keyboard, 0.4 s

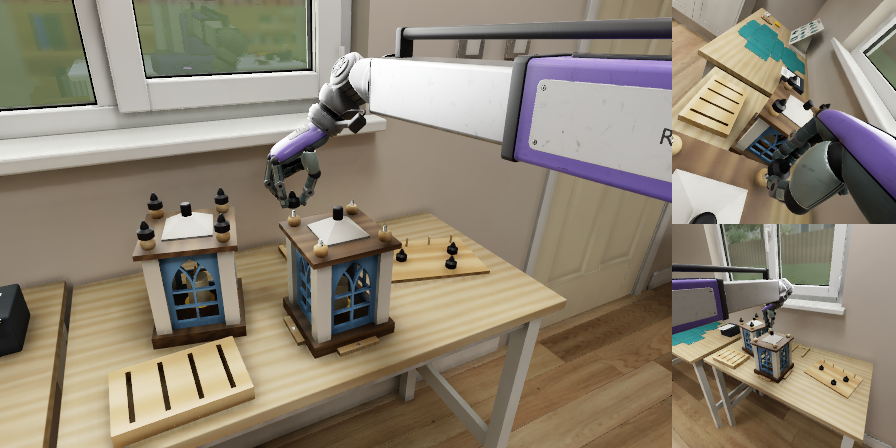R -74 304 711, -1 100 -1, -98 -1 -19, 17, tips 15 31 122, 23 62 123, 6 64 123, -8 29 64, -17 31 57. Base. Camera 550, 0 44 90, 100 -1 0

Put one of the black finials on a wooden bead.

> d1 x15 middle 0 -1 0 ring -1 1 -1 little 0 0 2
